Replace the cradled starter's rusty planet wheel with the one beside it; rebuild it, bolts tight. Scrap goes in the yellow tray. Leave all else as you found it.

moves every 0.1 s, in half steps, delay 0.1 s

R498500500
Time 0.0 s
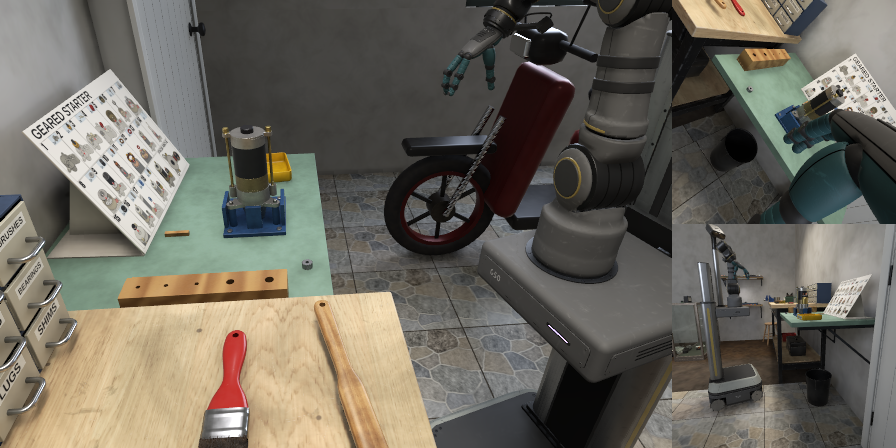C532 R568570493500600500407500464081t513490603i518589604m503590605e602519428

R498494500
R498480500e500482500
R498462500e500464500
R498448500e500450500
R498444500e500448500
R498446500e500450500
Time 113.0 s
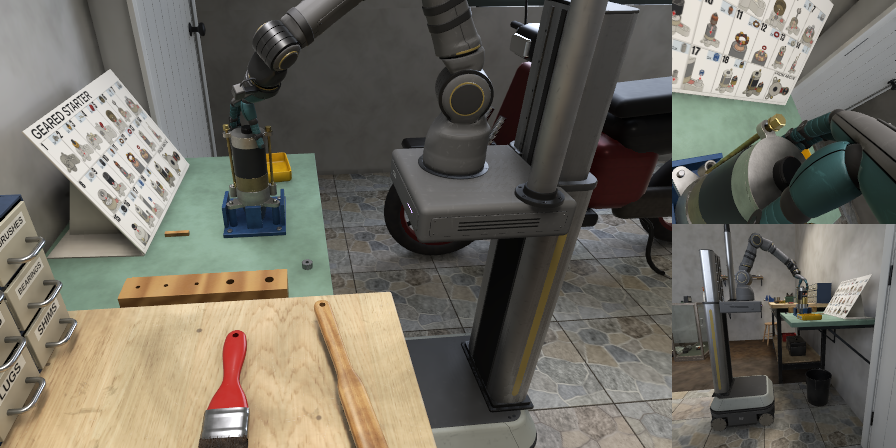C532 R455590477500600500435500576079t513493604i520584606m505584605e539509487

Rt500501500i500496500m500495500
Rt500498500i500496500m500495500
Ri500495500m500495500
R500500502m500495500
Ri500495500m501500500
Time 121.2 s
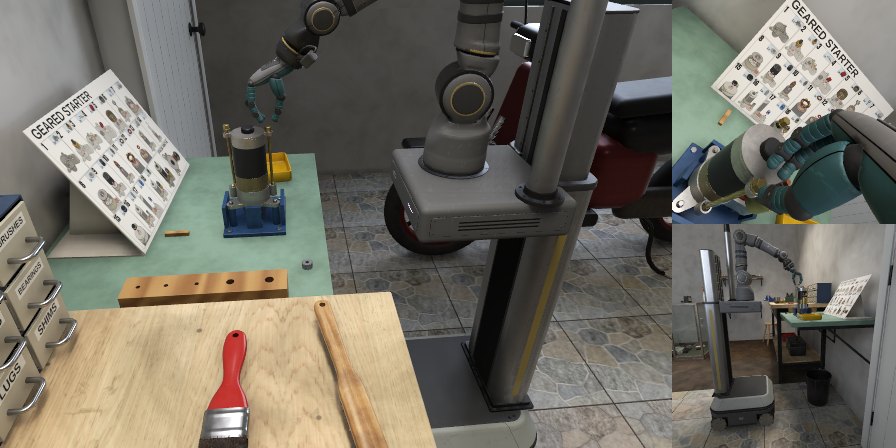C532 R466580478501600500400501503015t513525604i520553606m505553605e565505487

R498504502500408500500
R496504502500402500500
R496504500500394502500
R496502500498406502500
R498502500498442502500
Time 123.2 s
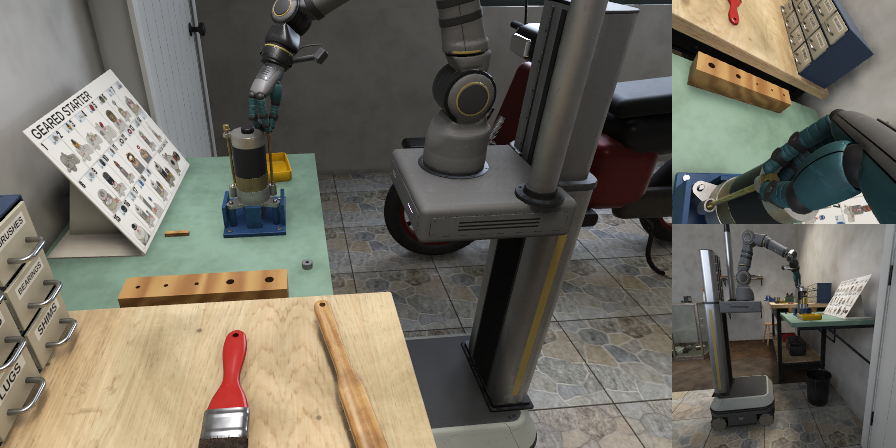C532 R466585478500600500444500417005t512529605i520546606m505547606e548507489

Rt501513496i499495498m500497497
Rt502519494i498492497m500495496
Rt502518493i498491496m499493495
R498500500500494500500m499491495
R498500500500452500500
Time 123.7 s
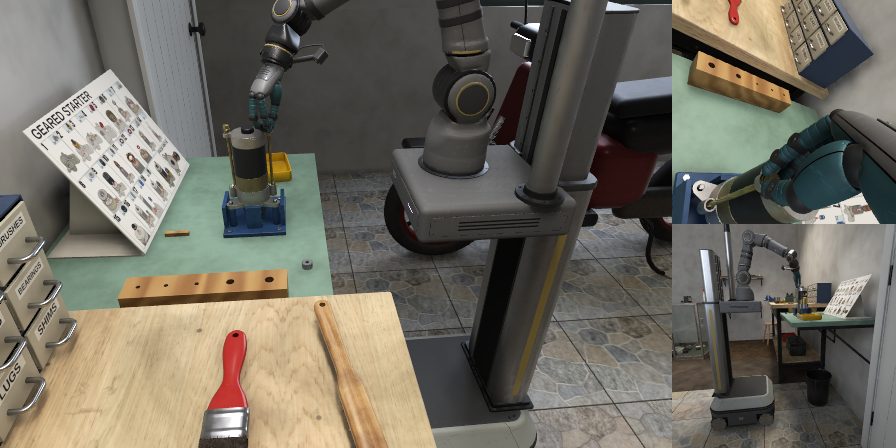C532 R466585478500600500444500417002t512531604i520544605m505547605e548507489

R498500500500406500500
R498500500500374500500
R498498500500364500500
R500498500500362500500
R500498500500360500500t496515494i497490496m500496498
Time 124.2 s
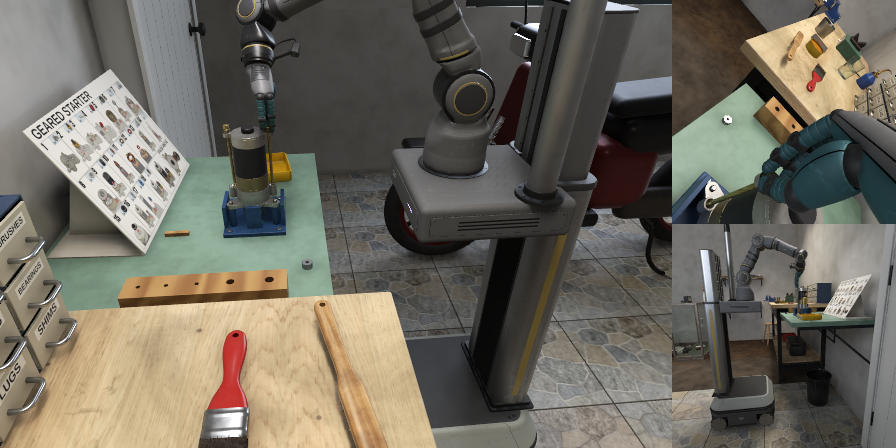C532 R465585478500600500519500402000t517532604i521546606m505543603e533512489

R500498500500360498500t497515494m500496498
R500498498500368498500t495513495i497491497
R500498498500410498500t494507497i497494497m500501500
R500496498500456500500t492497500i499501499m501508502
Rt491490502i499505499m501513503
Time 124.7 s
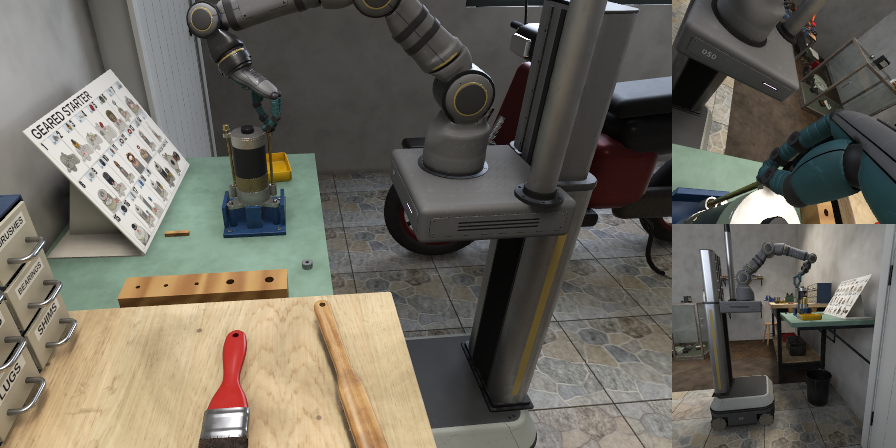C532 R465585478500600500590500456000t522537602i521547606m504540602e517524486

Rt490489502i500505499m501513503
R502498500t493491501i499505499m501511502
Ri499503500m500505501
Rt499499500m500501500
R500500502500508500500t501501500m500499500
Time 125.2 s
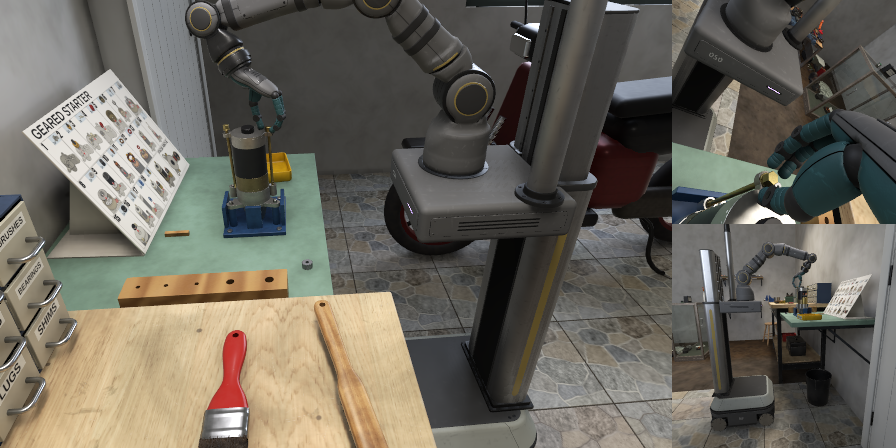C532 R465585478500600500591500459017t511524604i520553605m505554605e517524486

R500500502500546500500i500499500m500498500
R500500502500590500500
R500498502498620500500
R500498502498630500500
R500498502500632500500
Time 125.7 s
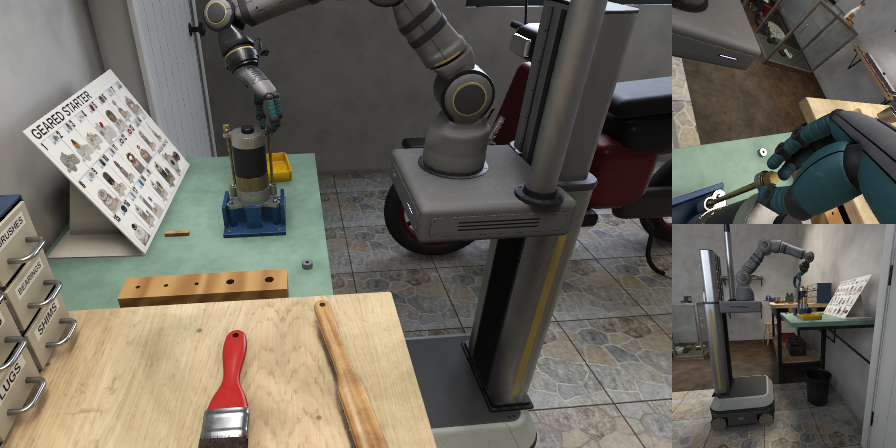C532 R465585478500600500555500417014t512526604i520553605m505553605e522520489

R500498500500634500500
R502498500500632500500
R502498500500632500500
R500500502500632500500
R500500502500624502500
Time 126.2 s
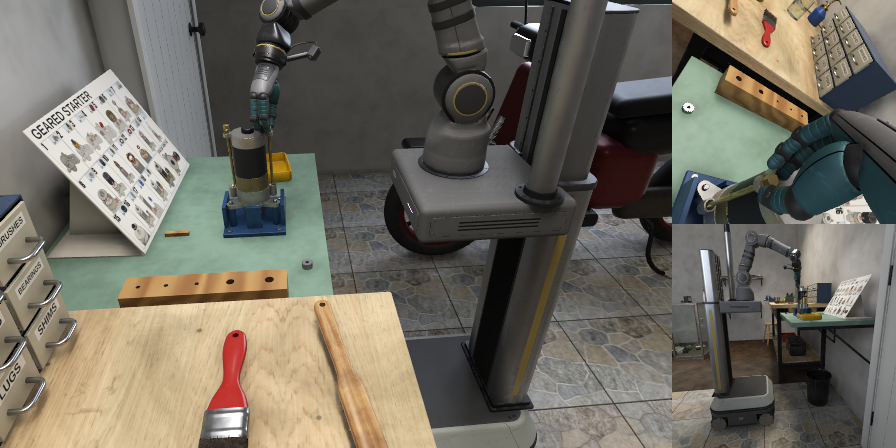C532 R466585478501600500455501411014t512526604i520552605m505553605e543508490

R498498502500584502500
R498498502500540502500
hold
hold
R498500502500500500500
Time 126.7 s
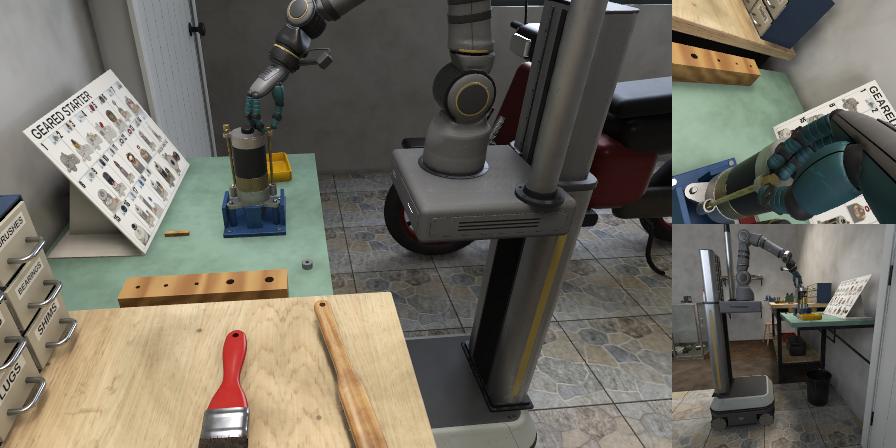C532 R466584478500600500419500442014t512526604i520552605m505553605e556505489

Rt500502500i500498500m500497500
R500500502t500505500i500496500m500495500
R502500502500494500500m500495500
R502498500500462500500t500505500i500496500m500495500
R500498500500426500500t500499500i500496500m500495500
R498498500500400500500i500496500m500499500
R498498502500392500500t501505499i500499500m500498499
